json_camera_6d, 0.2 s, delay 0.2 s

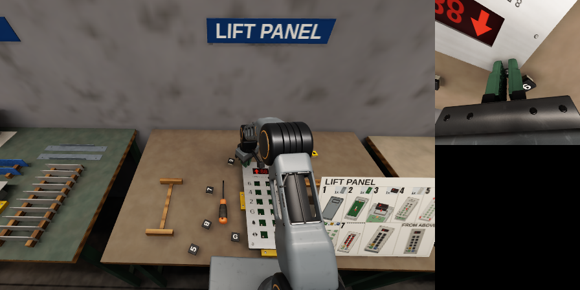R 132 83 904, 1 70 72, -79 44 -42, 8. Base. Camera 758, 0 -70 -72
{"arm": {"position": [0.132, 0.083, 0.904], "rotation": [0.611, 0.565, -0.555, -0.792, 0.440, -0.423], "gripper": 0.008}, "base": [0.000, 0.000, 0.000]}

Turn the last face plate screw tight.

{"arm": {"position": [0.132, 0.083, 0.904], "rotation": [0.478, 0.629, -0.613, -0.878, 0.344, -0.331], "gripper": 0.023}, "base": [0.000, 0.000, 0.000]}
